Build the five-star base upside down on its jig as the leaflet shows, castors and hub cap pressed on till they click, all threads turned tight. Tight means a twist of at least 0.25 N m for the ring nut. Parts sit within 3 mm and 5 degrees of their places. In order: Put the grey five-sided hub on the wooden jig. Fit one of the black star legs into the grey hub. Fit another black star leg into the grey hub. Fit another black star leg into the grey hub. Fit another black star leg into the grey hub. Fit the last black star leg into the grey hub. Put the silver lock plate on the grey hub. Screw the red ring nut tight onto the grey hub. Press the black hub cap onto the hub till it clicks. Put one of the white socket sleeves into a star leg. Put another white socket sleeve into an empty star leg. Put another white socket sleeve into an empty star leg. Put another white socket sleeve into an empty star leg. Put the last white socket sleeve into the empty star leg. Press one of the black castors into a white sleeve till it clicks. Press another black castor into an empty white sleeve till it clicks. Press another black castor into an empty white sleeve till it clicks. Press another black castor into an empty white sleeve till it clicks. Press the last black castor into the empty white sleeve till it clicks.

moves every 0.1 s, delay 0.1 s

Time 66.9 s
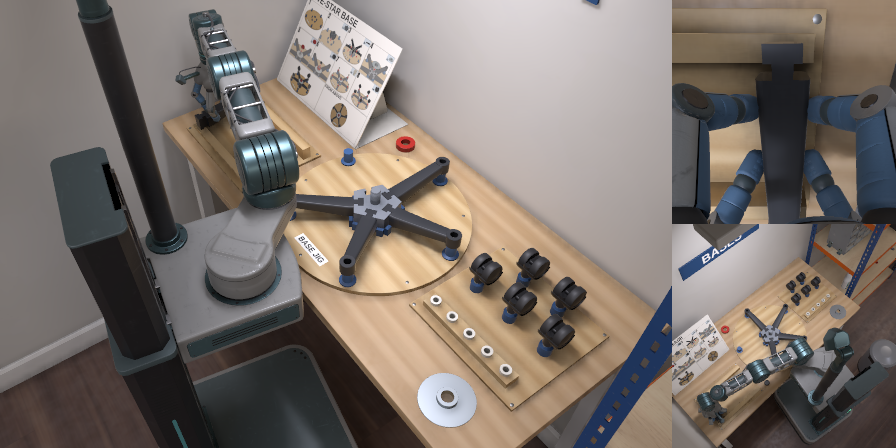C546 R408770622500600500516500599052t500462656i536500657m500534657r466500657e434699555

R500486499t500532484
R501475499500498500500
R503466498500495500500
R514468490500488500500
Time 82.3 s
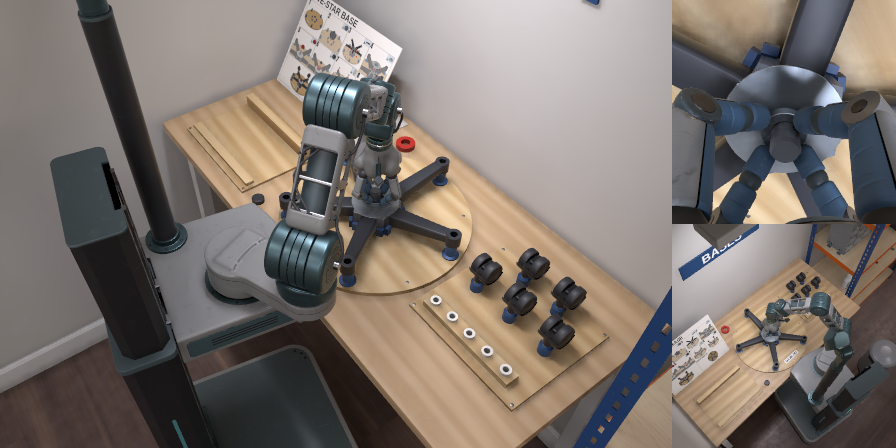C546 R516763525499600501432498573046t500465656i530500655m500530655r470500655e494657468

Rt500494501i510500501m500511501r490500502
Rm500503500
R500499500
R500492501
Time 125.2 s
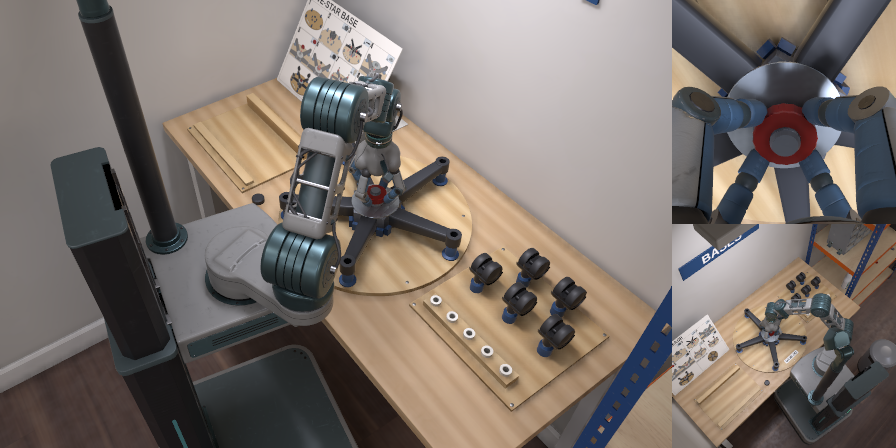C546 R516761525499600501424499565046t500467656i534500657m500532657r468500657e493658467

R499500501500557500500
R499500501500557500500
R499500501500557501500
R499499501501557500500e497503498
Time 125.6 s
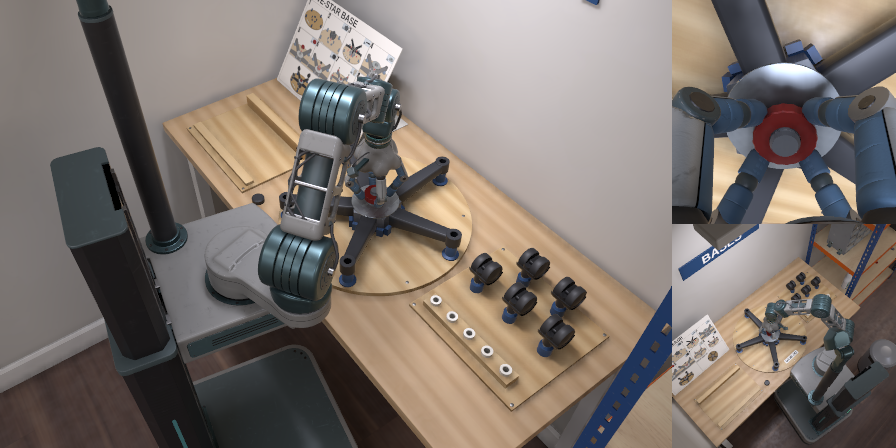C546 R516761525500600500496500600046t500467656i534500657m500532657r468500657e493659467

R499500501501557500500
R499500502500556500500
R499500502500556501500
R499500502500557500500e498503501
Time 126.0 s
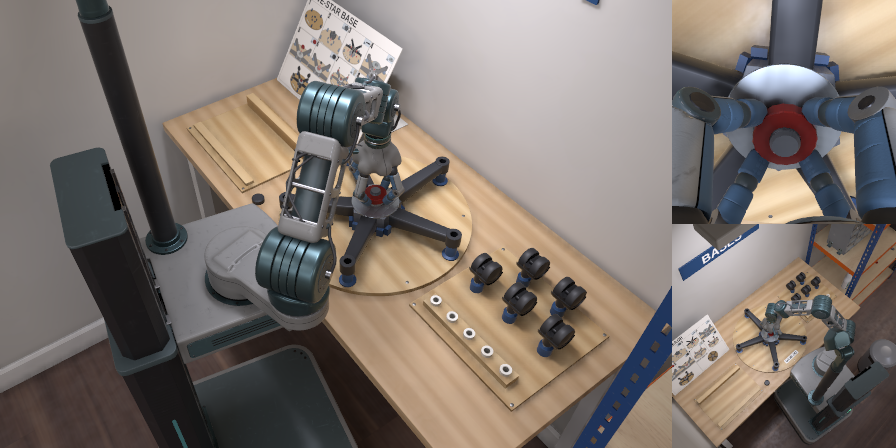C546 R516761525501600500571499571046t500467656i534500657m500532657r468500657e492660467

R499500502501557500500
R499500502501557500500
R500500503501557500500e498504500
R500499503500556500500
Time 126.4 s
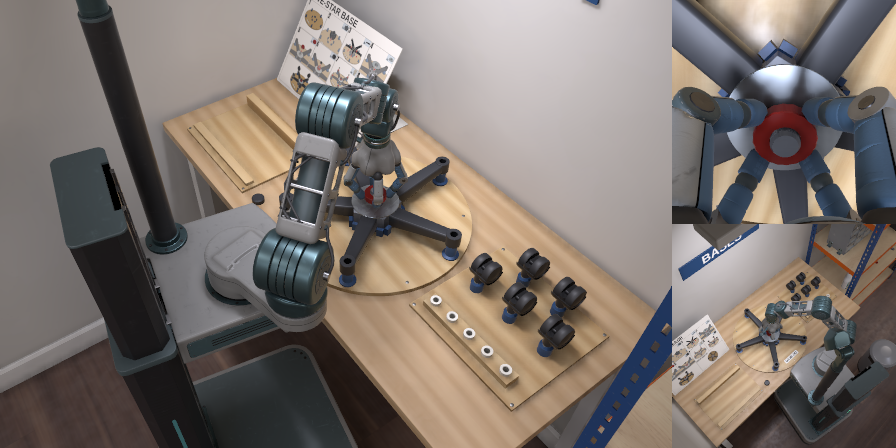C546 R515761525501600500600499495046t500468656i534500657m500532657r468500657e491660467

R500499502500555500500
R500500502501547500500
R501499502501536500500
R500499502501521500500
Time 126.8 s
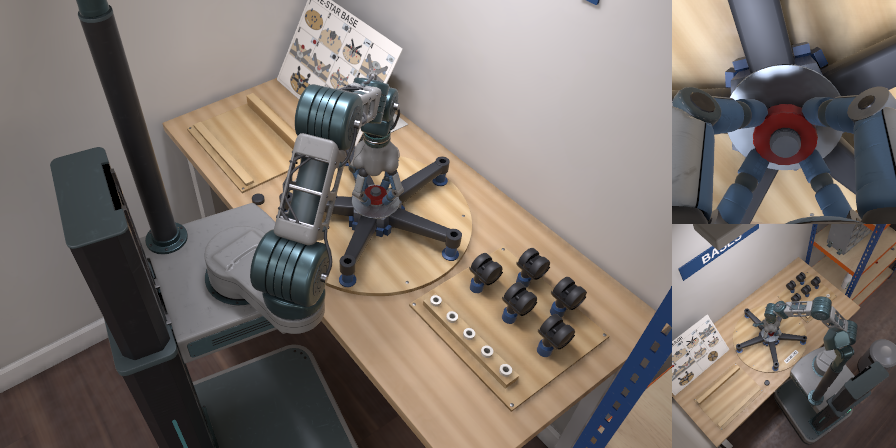C546 R515761525501600499572499431046t500468656i534500657m500533657r468500657e491661467

R500500502
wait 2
Rt500506498i489500496m500487496r513500496
Rt500499500i501500500m500499500r501500500
Rt500498500i502500500m500502500r498500500
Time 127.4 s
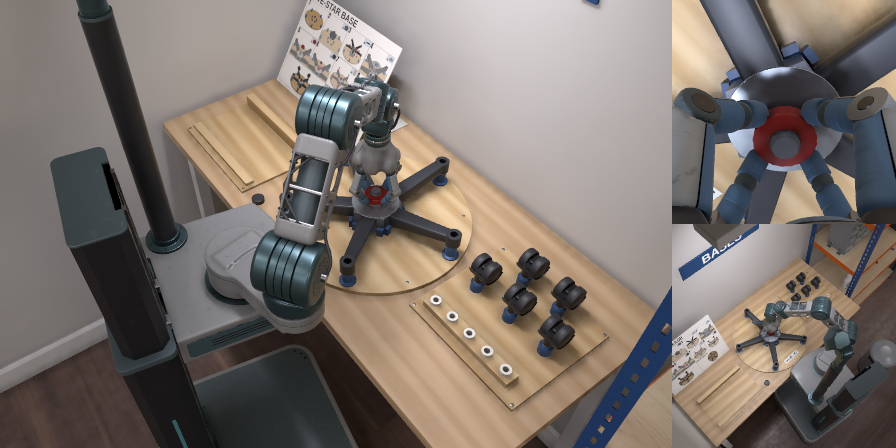C546 R515761525501600499565499424046t500469656i533500657m500534657r466500658e491662467

Rt500496500i504500500m500504500r496500500
Rt500489500i510500500m500510499r490500499
R500500500t500489501i510500500m500511499r489500499
Rt500492501m500507500r493500500
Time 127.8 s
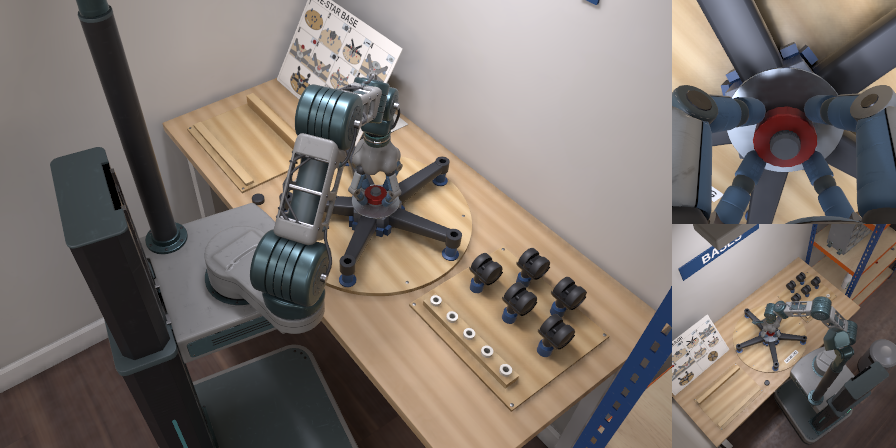C546 R515761526501600499563499423057t500463656i538500657m500539658r461500658e491662467

Rt500496501m500502500
R500495500
R500488500
R496477501501496501500e495495491
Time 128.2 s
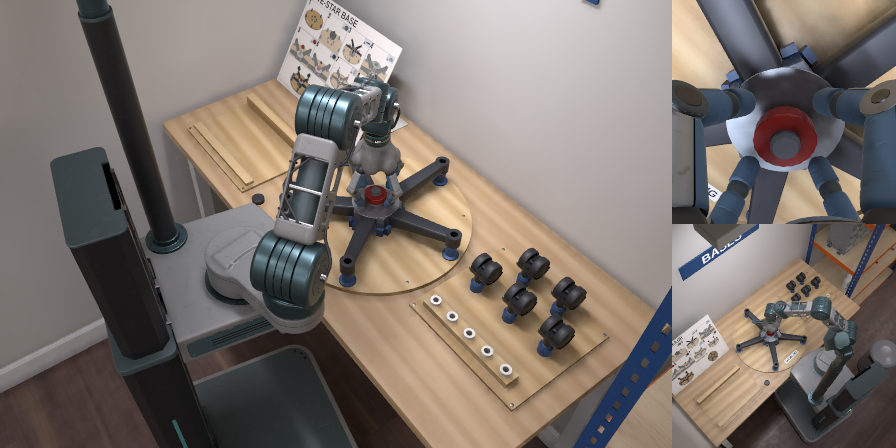C546 R515761525501600499563499422072t500455657i545500657m500546657r454500658e491661467

R489467502500489501500
R475467504500483500500
R456477509500481500500
R443489512499482500500e485488502
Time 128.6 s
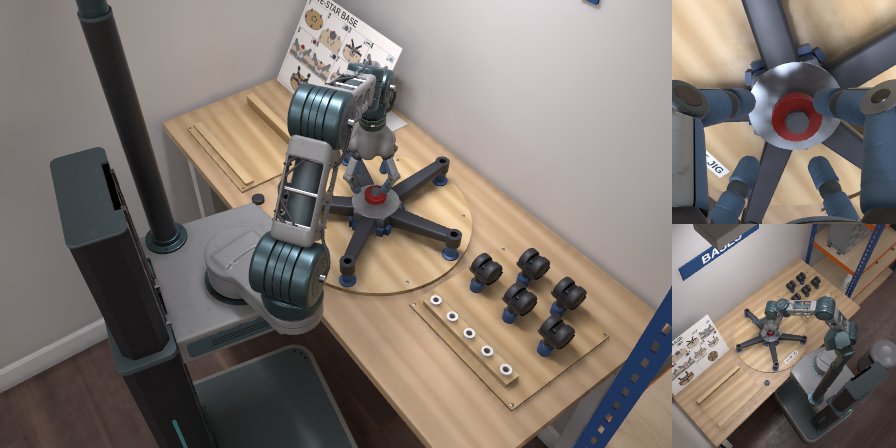C546 R510749526500600500573500432072t500455657i546500657m500546657r454500658e488658463

R438499513499484500500e489487509
R438508514500486500500e491490515
R438512513500488501500e491494519
R438514512500490501500e490498524
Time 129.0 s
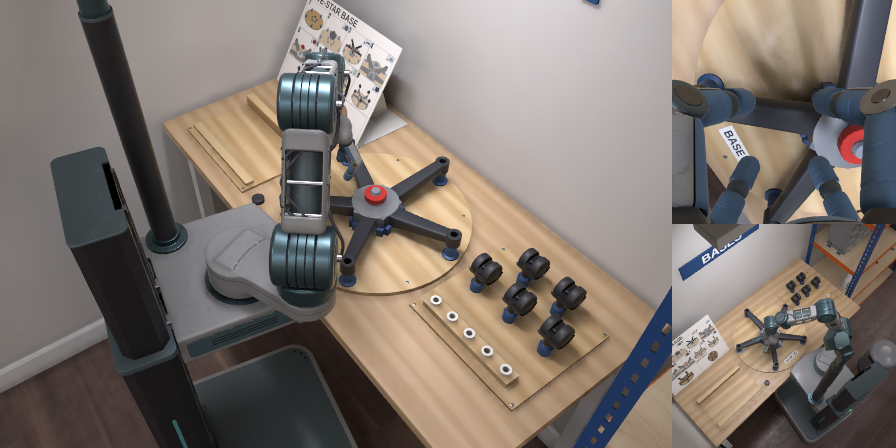C546 R485748532501600500587499451072t500455657i546500657m500546657r454500658e482653466

R439516512500490501500e488501528
R441520512500488500500e484504531
R443524512500486500500e481507534
R449527510500486501500e480509533
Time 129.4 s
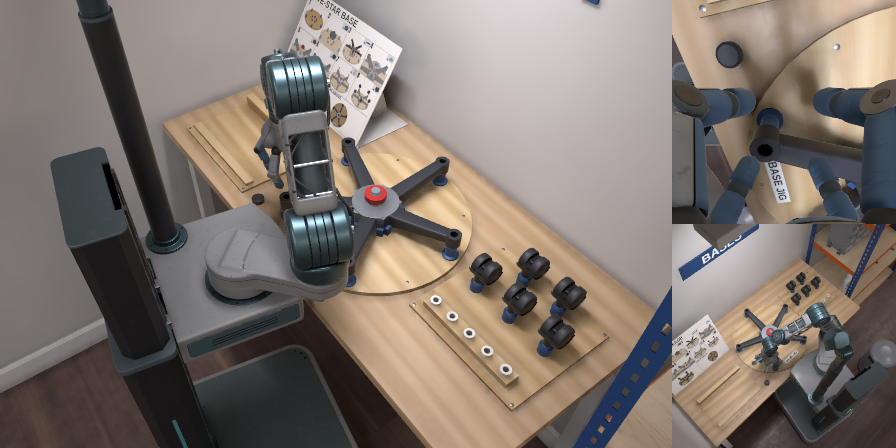C546 R460755537501600500594499466072t500455657i546500657m500546657r454500658e477653477

R460529508500488501500
R474527505501492501500
R487521503
R496513501
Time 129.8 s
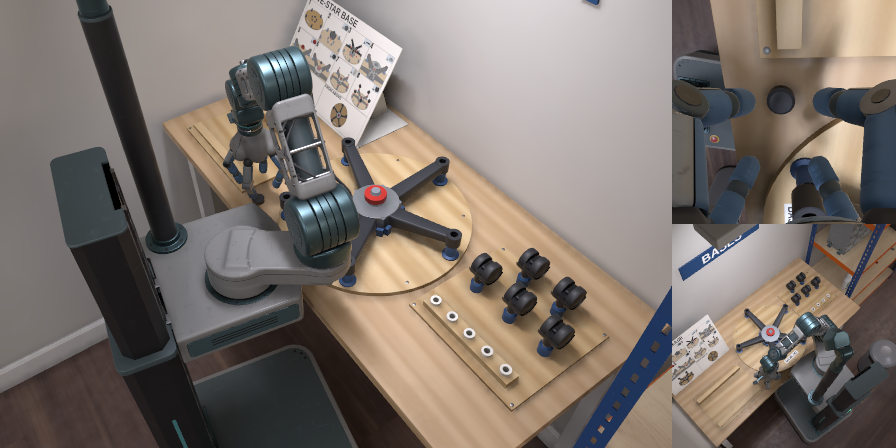C546 R442766541501600500598499483072t500455657i546500657m500546657r454500658e468657490

R500506500
R500502500500500500500
hold
hold
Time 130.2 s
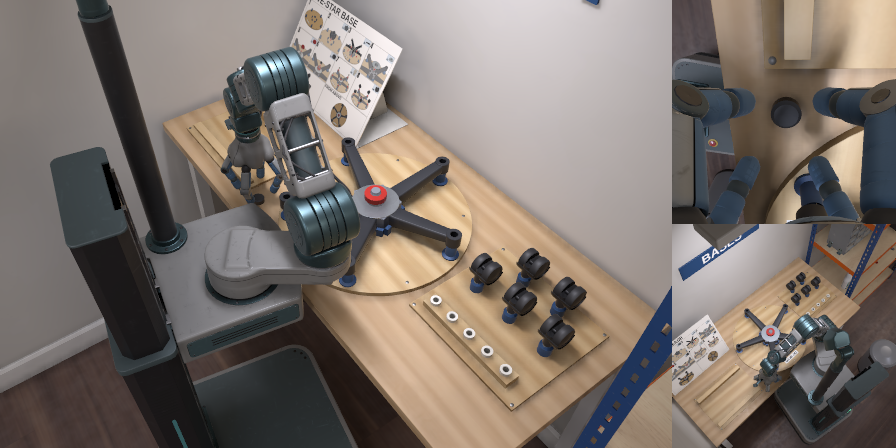C546 R441770541500600500599500483072t500455657i546500657m500546657r454500658e467659491

R501505501t500510500i489500500m500489500r511500500
R501512502t500504499i494500499m500494499r506500499
R501517502t500503500i497500500m500497500r504500500
R501518501t500502500i498500500m500498500r502500500
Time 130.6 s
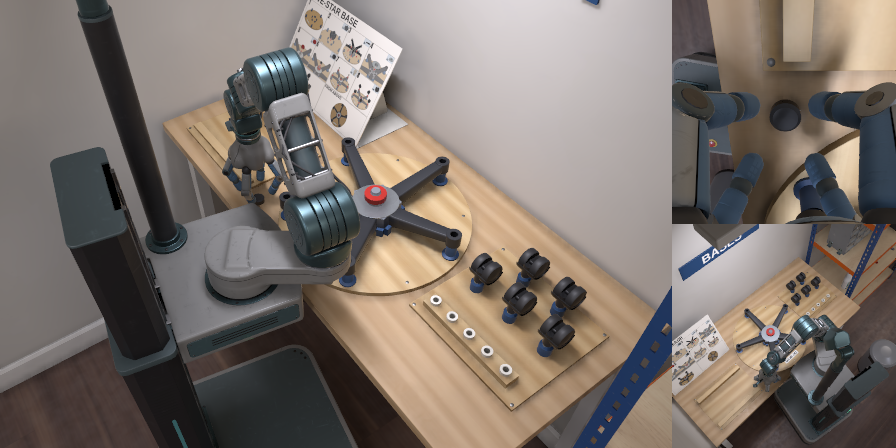C546 R441772541500600500599500483060t500461657i539500657m500540657r460500658e467660493

R501516500t500507499i491500498m500491498r510500498
R500513500t500504500i496500500m500496500r504500500
R500507500t500504499i494500499m500494499r507500498
Rt500509497i487500496m500487496r513500495
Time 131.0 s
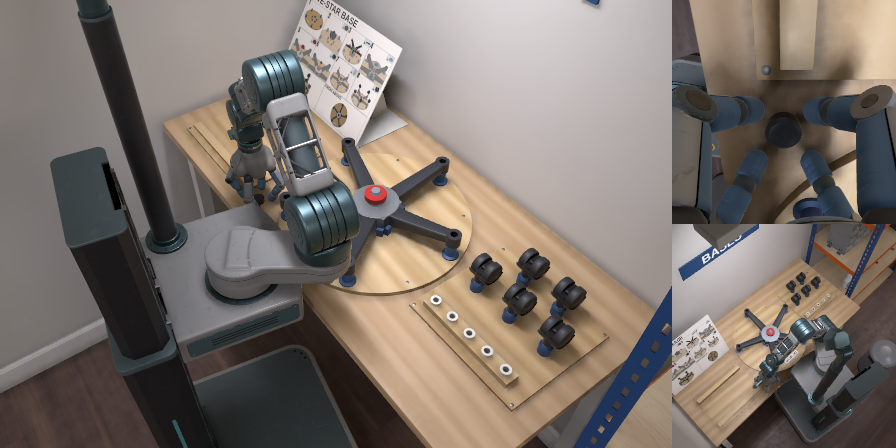C546 R441779542500600500599500483051t500465657i534500656m500534656r466500657e465663496

Rt500502500i497500500m500497500r504500500
Rt500497502i505500502m500504502r494500502
Rt500500502i502500503m500501503r498500503
hold
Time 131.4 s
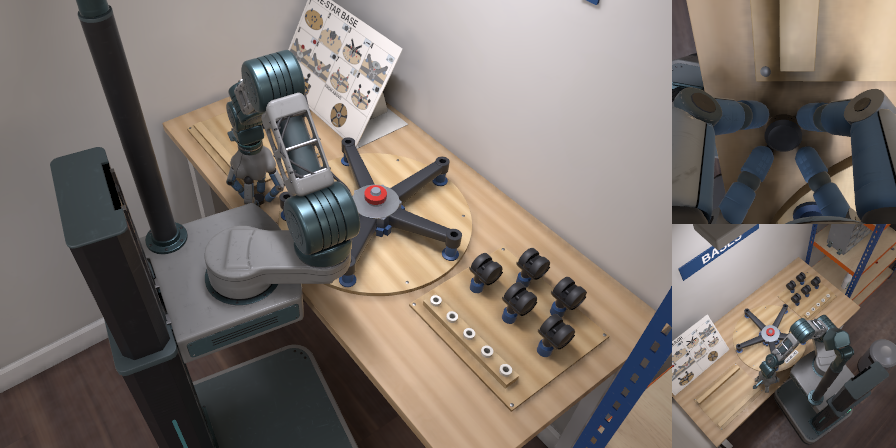C546 R441780542500600500599500483043t500468657i530500656m500530656r471500656e465663496

Rt500505500i496500500
Rt500504500i495500500m500495500r504500500
Rt500504500i495500500m500495500r504500500
Rt500505500i495500500m500495500r504500500
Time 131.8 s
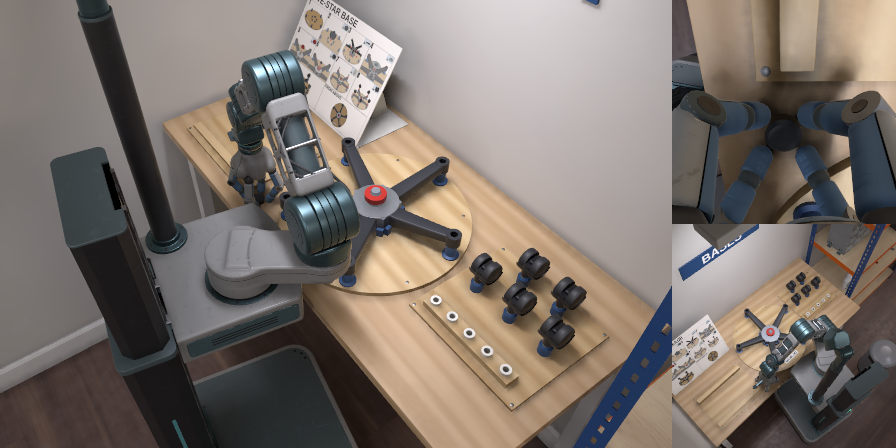C546 R441780542500600500599500483037t500472657i528500657m500528658r472500657e465663496

Rt500505500i495500500m500495500r504500500
Rt500502500i495500500m500495500r504500500
Rt500502499i497500499m500496498r503500499
Rt500505498i493500497m500492496r507500497
Rt500508496i488500494m500488494r512500494
Rm500488494
R500499500
R500491500
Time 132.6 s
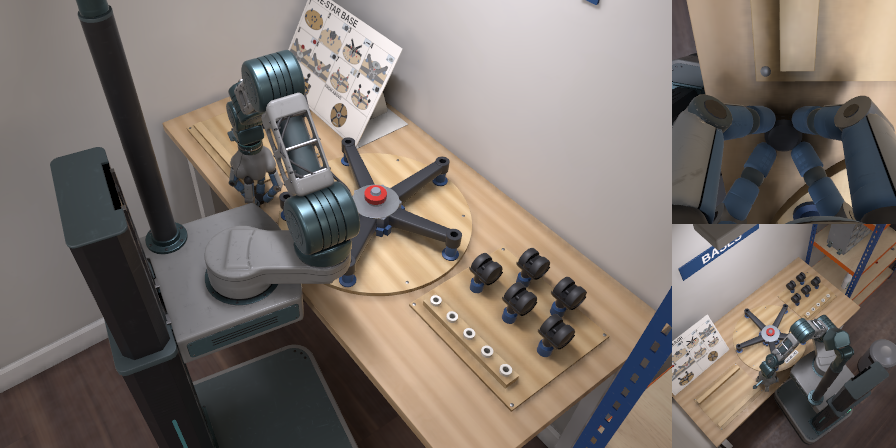C546 R441780542500600500599500483028t500476657i523500657m500523657r477500657e465663496

R502480500
R509465498
R519455496
R535455492
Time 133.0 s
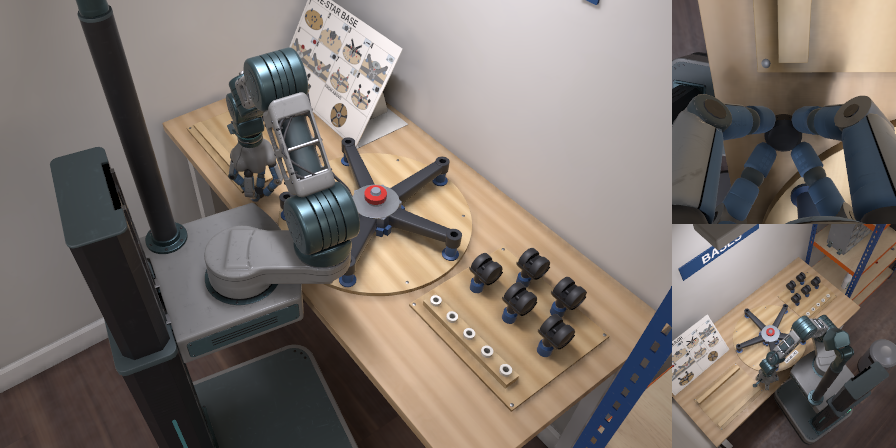C546 R443772541500600500599500483028t500476657i523500657m500523657r477500657e468659492

R550461489
R561471486
R566480485
R568488485
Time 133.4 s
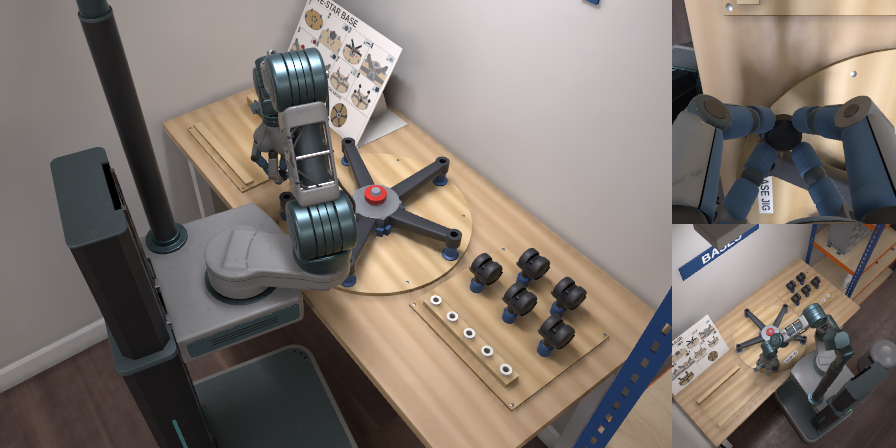C546 R462755537500600501599500483028t500476657i523500657m500523657r477500657e478651478

R569492485
R569495485
R568497485
R562498486
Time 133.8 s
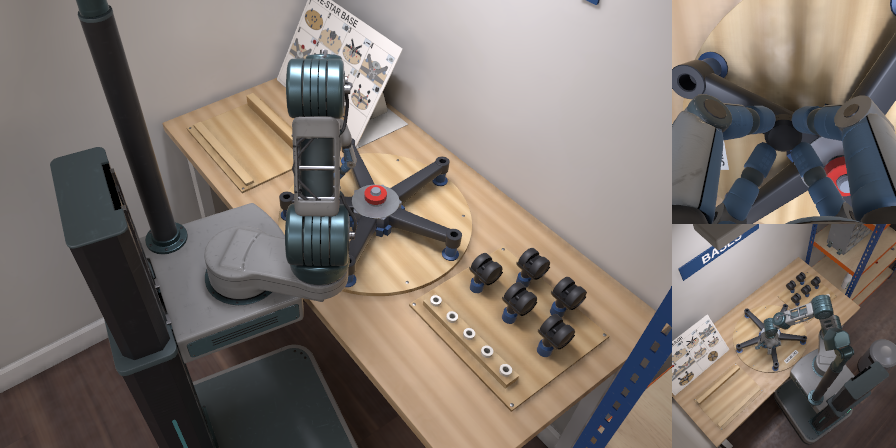C546 R491751531500600500599500483028t500476657i523500657m500523657r477500657e487649468

R553501488
R537504492
R523506496
R510504499
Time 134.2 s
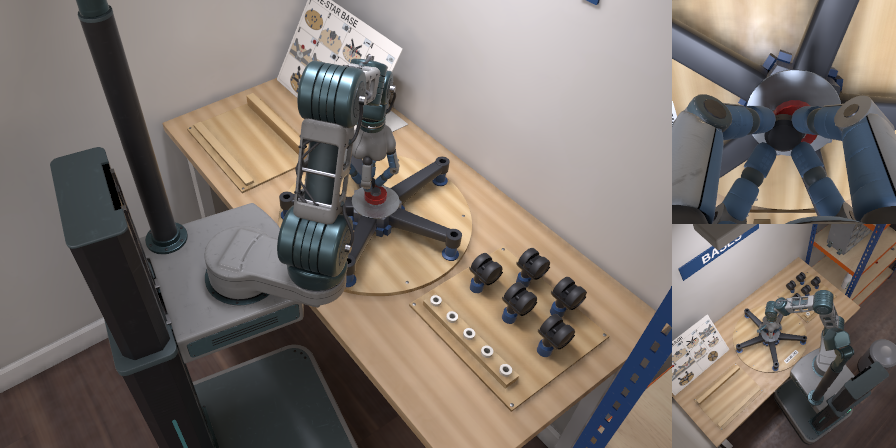C546 R513751525499600500599501483028t500476657i523500657m500523657r477500657e493650466

hold
hold
hold
hold
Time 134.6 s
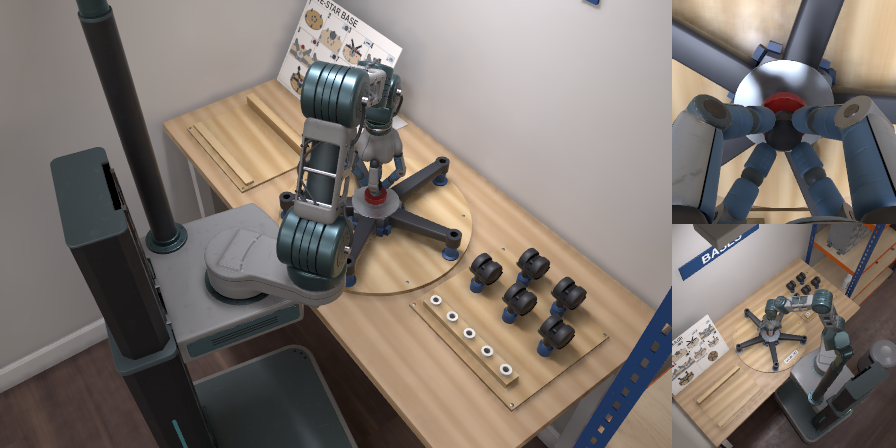C546 R515752525500600500599500483028t500476657i523500657m500523657r477500657e494650467

hold
R501504499t500511496i482500491m500482492r517500492
R501508499501500499500t500514494i478500488m500478489r522500489
R501510499t500514493i477500487m500477488r522500488
R500510500e501505502
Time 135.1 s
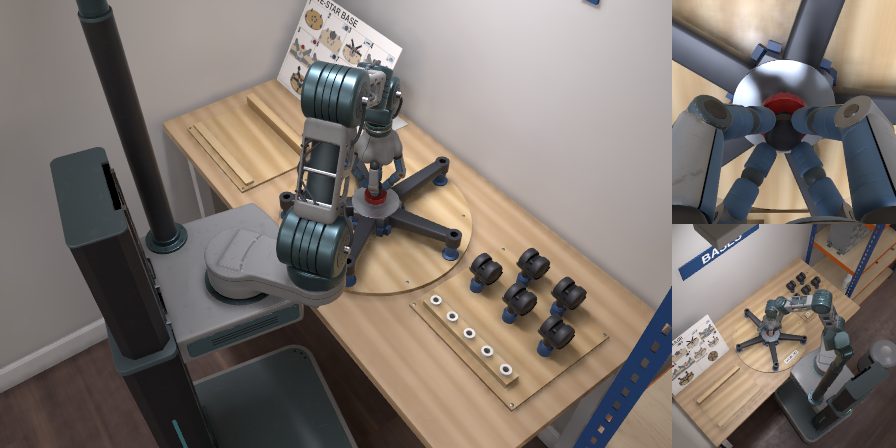C546 R516754525500600500599500483027t500477657i522500657m500522657r477500657e494650467

R500510500i478500488e502505503
R500511500e502504505
R500514500e503504507
R500517500e503506507
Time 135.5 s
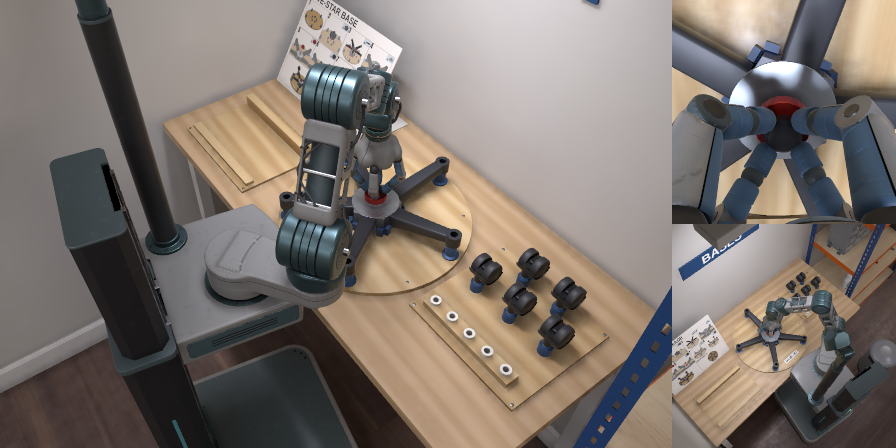C546 R516757525501600501599499483026t500477656i522500657m500522657r477500656e494651468

hold
hold
R500510500
R500505499
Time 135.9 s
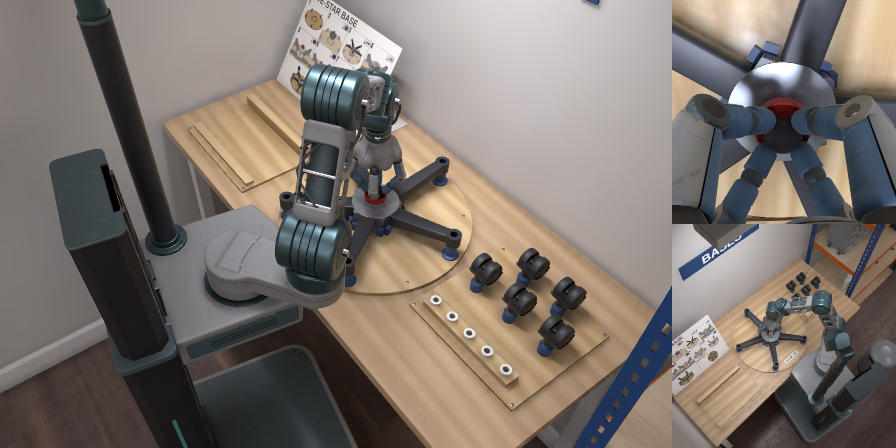C546 R516757525501600502599499483026t500477656i522500656m500522656r477500656e494652468

R500500500
R500497500
R500497500
hold
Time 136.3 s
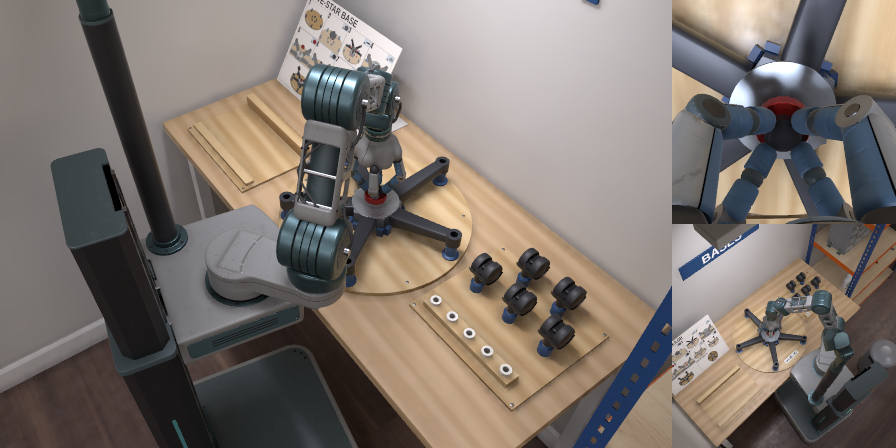C546 R516756525501600501599499483026t500477656i522500656m500522657r477500656e494652467

hold
Rt500510496i490500496m500481491r509500496
Rt500494503i513500506m500502502r488500506
Rt500467509i560500505m500536508r449500508
Rt500441504i587500491m500554505r410500489
Rt500442498i583500477m500562498r421500482
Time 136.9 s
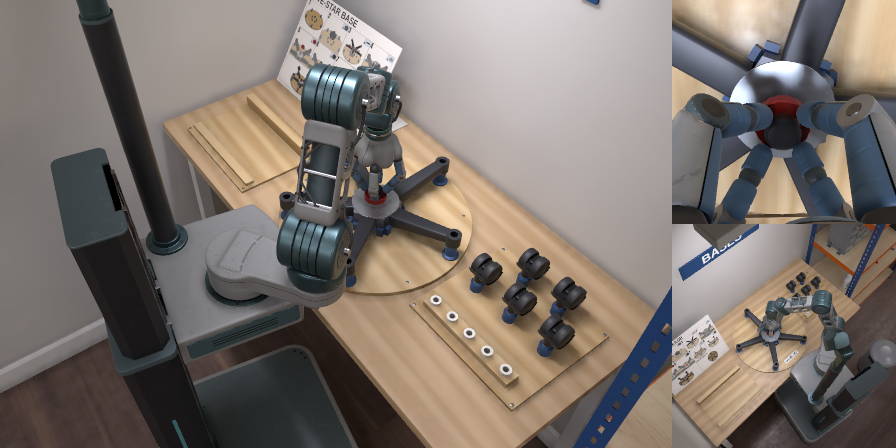C546 R516756525501600501599499483044t500467661i539500663m500529660r462500662e494652467

Rt500467495r447500476
Rt500484495m500524494r477500484
Ri510500492r488500491
Rr494500495
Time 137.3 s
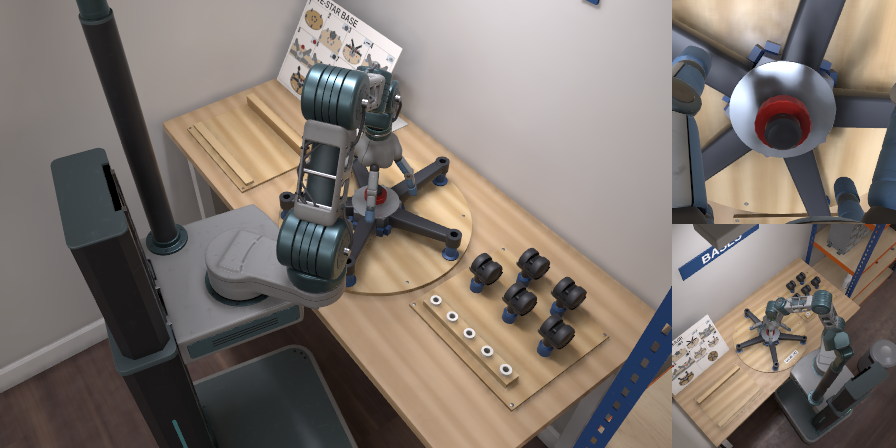C546 R516756525501600501599499483160t500410659i619500642m500589659r382500643e494652467

R500496499500499501500t500510499m500490499
R501488499499498501500
R505484489499495500500t500511499m500490499
R512487474499490500500t500511500m500490499
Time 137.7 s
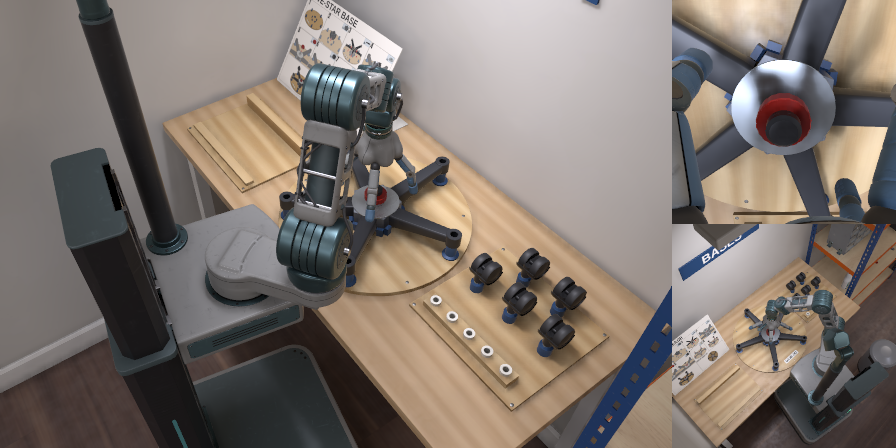C546 R516753525500600500599500485150t500416658i624500638m500585658r376500639e494651466

R519492457500487500500t500512500m500489499
R524498446500488500500t500513500m500489500
R526502441500491500500t500512500m500488500
R527505440500493500500t500512500m500487500
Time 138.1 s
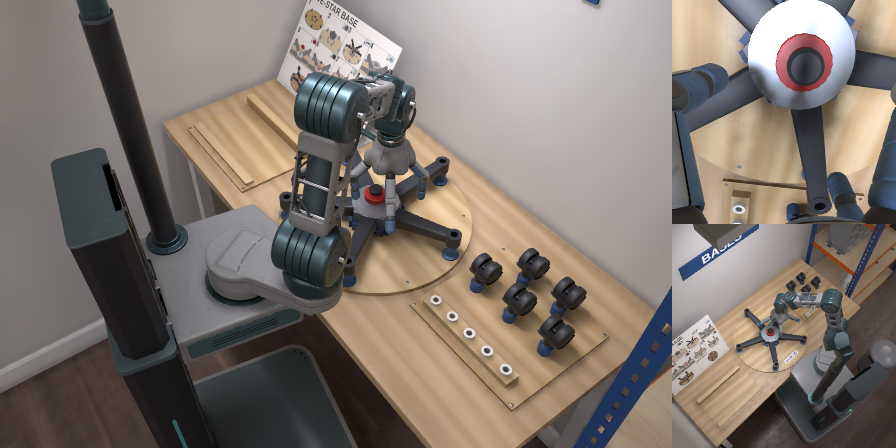C546 R523750509500600500600500501124t500430657i624500638m500573657r376500638e492648454

R527507440499493500500t500512500m500488500
R526508440499493500500t500512500m500488500
R526510441499492499500t500512500m500488500
R526513441500491499500t500512500m500488500
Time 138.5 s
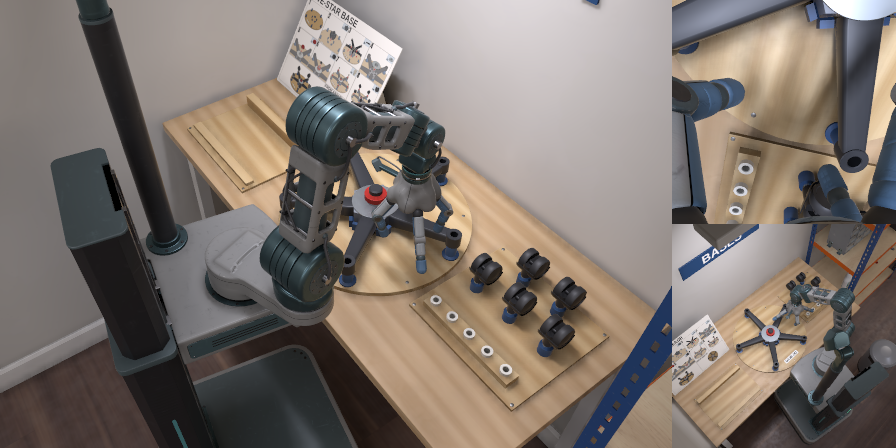C546 R534752483500600500599500512094t500446657i624500638m500558657r376500638e491647441

R524516446499490500500t500512500m500488500
R520519455499490500500t500512500m500488500
R514519469499491499500t500512500m500488500
R508517482t500510500m500488500
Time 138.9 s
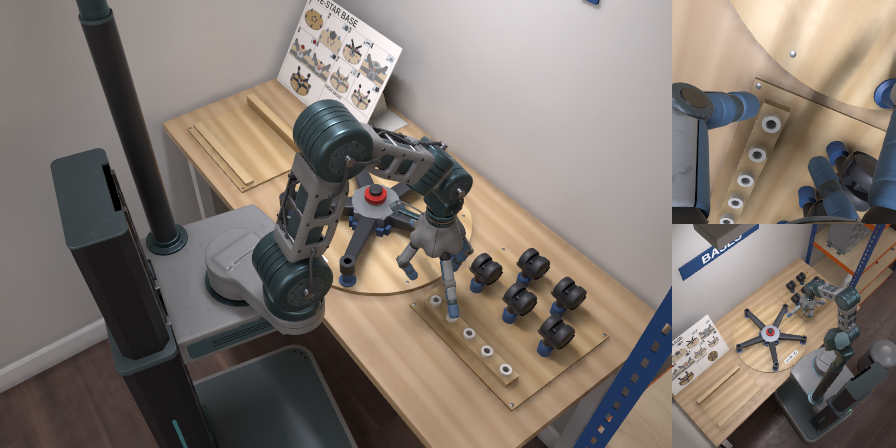C546 R544759461499600500597500526064t500461658i624500638m500544658r376500638e494649435

R504512492t500505500m500488500
R501506498500500500500t500504499m500494499
Rt500515494i497500502m500479491r502500502
Rt500506498i499500501m500491497r501500500
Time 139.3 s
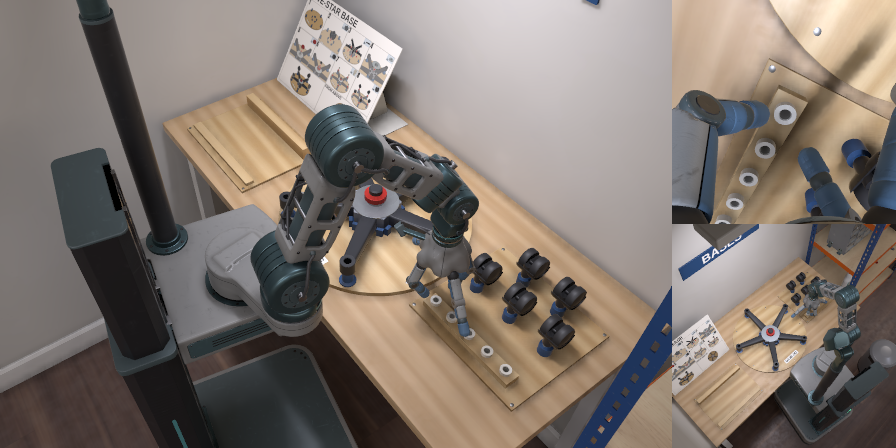C546 R546764456500600500595500530042t500470657i624500638m500531657r376500638e497650434

Rt500512495i496500503m500479491r503500502
Rt500492504i502500499m500508505r499500499
R500501500m500511505
R500506501e503503499
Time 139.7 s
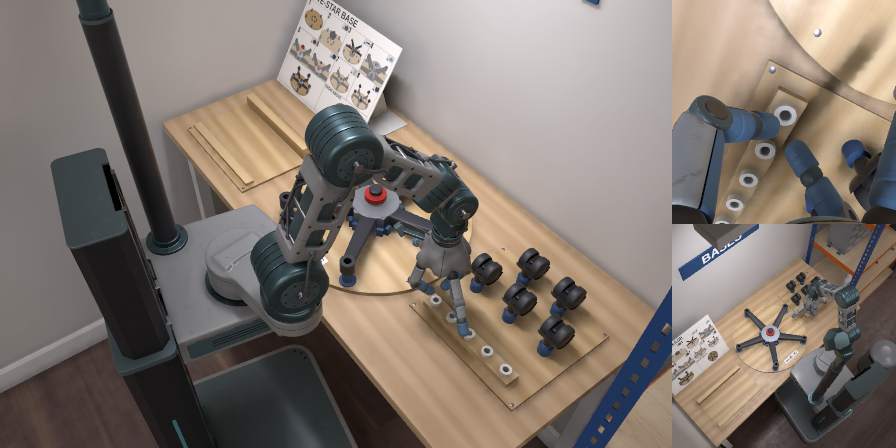C546 R546764456500600500595500530015t500481654i622500640m500515652r378500640e497650434

R500512501r499500499e506506500
R500516501t500499500
R501519501
R500517501
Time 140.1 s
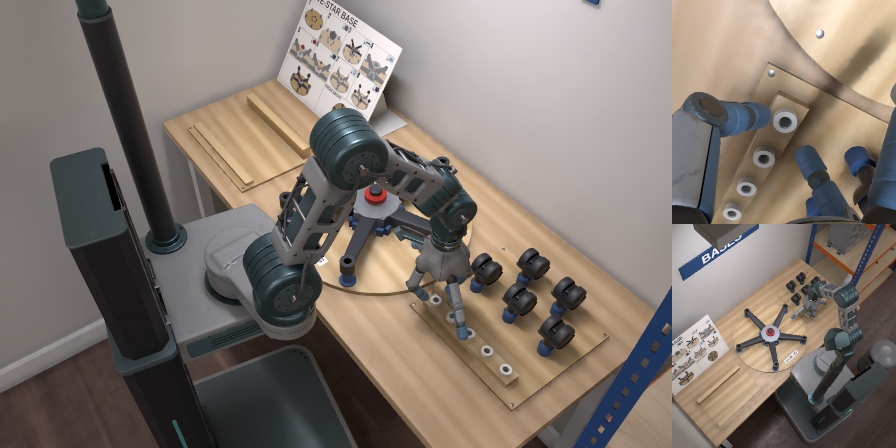C546 R546769456500600500595500530037t500472658i624500638m500528657r376500638e500652435

R499513500
R500506500
R500502500
hold
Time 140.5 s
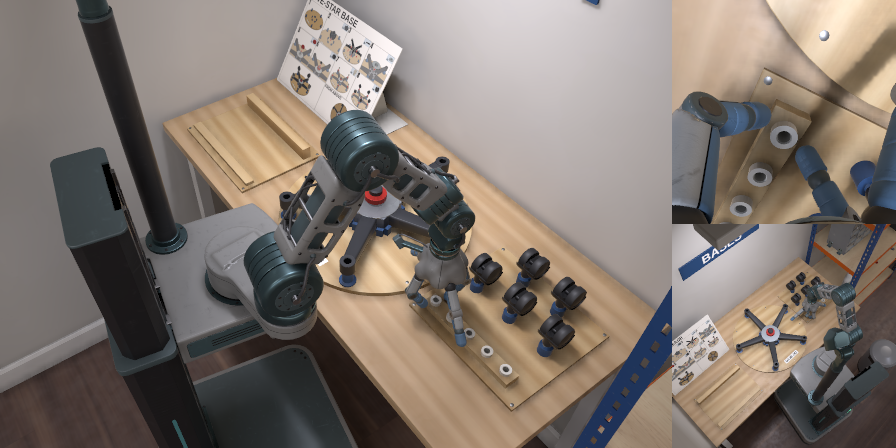C546 R546774456500600500595500530038t500472658i624500638m500528657r376500638e503655437

hold
Rt500505500m500496500
hold
Rt500506500m500496500
Rt500506500m500496500
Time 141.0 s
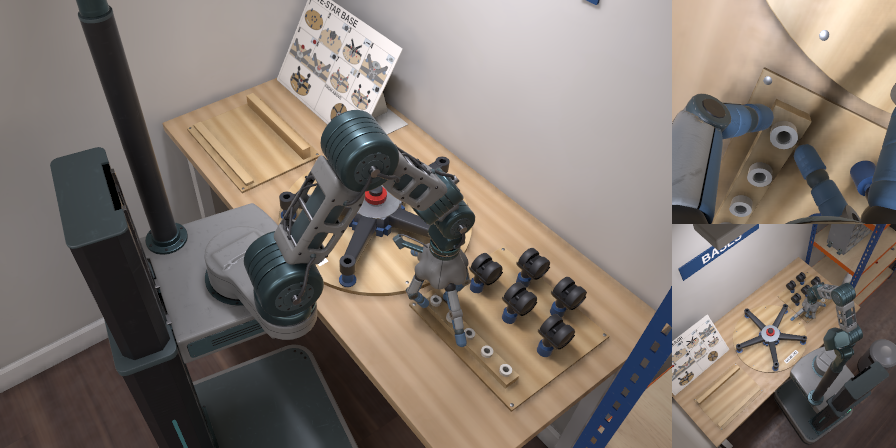C546 R546774456500600500595500530032t500475658i624500638m500526657r376500638e503654437

Rt500506500m500496500
Rt500506500m500496500
Rt500501499m500496500
Rt500500499m500498500
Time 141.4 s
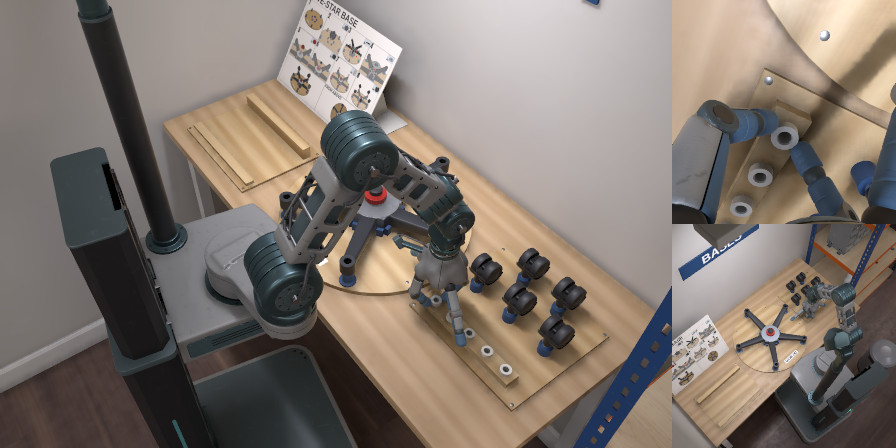C546 R546774456500600500595500530022t500481658i624500638m500522657r376500638e503654436

Rt500506498i499500501m500496498r501500501
Rt500509497i497500503m500492496r506500505
Rt500511495i493500506m500488494r507500506
Ri493500506r507500505
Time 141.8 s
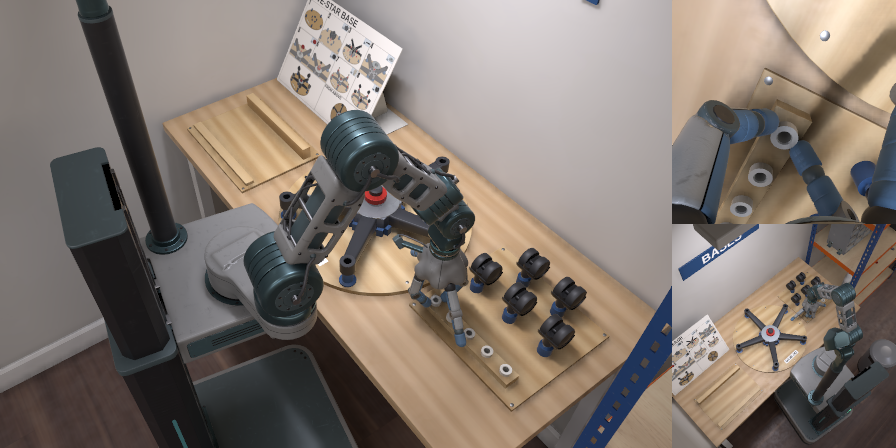C546 R546774456500600500595500530022t500481658i623500639m500521658r378500639e503654436

R501495501i493500505r507500505
R501486501t500511495i493500505r507500505
R500473503i493500505r507500505
R497460507t500508497i493500505m500490495r507500505
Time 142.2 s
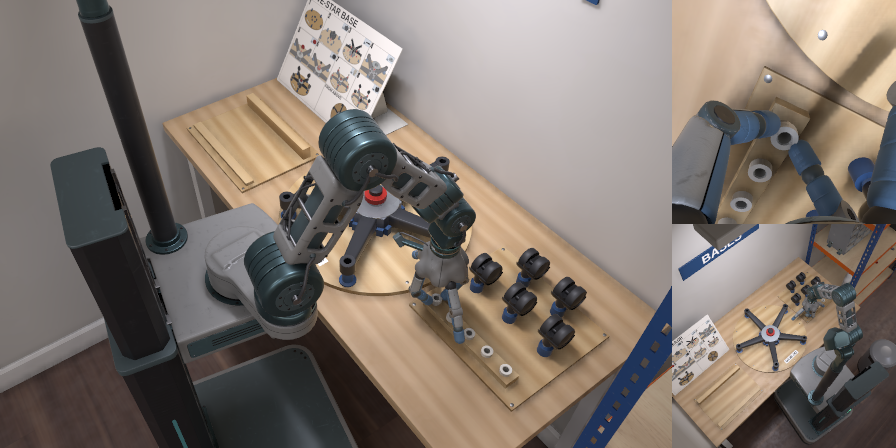C546 R546772456500600500595500530018t500482657i615500646m500520657r386500646e501653436

R492455520i493500505m500489495r507500504
R485458538i493500504m500488494r507500504
R480467552i494500503r508500504
R476477559t500508496i496500502
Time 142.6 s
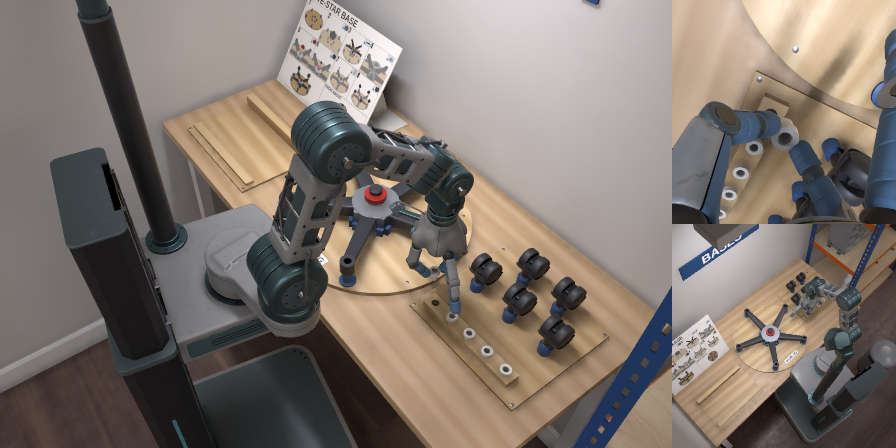C546 R543754465501600500595499530019t500483658i606500652m500520657r395500651e491648435

R475486562i495500503r506500503
R475492564i495500503
R475496565
R474498565i499500500
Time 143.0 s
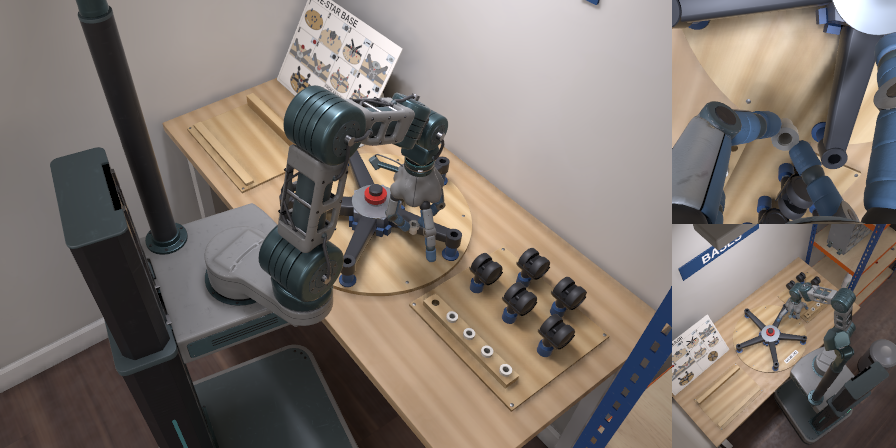C546 R533747490500600500596500530018t500483657i600500655m500520657r401500655e490647444

R474498564
R475498564e507510539
R475498564i498500500
R474498563
